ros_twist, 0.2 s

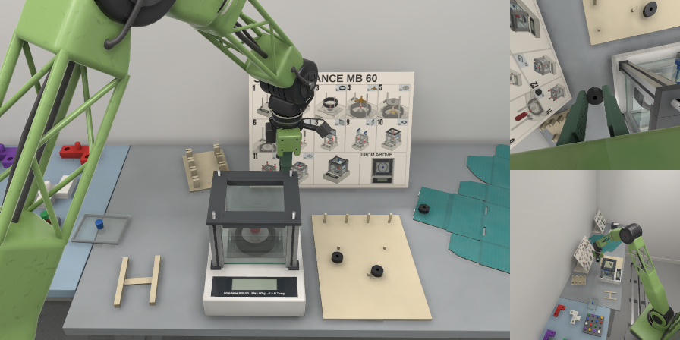R 842 -54 144, 0 0 -100, -80 -60 0, 25. Base. Camera 141 -451 814, 64 44 -64, 56 -83 -1

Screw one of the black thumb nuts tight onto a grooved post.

twist: {linear: {x: -0.055, y: 0.032, z: 0.170}, angular: {x: 0.00, y: -0.01, z: 0.62}}
gripper: {position: 0.016}
cmd_vel: {linear: {x: 0.000, y: 0.000}, angular: {z: 0.00}}
